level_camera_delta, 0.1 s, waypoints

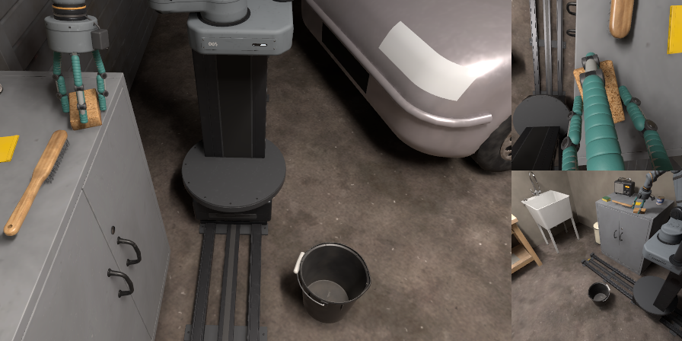R -386 611 754, -6 95 -30, -67 -27 -69, 74. Base. Camera 1539, 0 73 68, 100 0 0

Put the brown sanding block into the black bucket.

R500495500500501499491
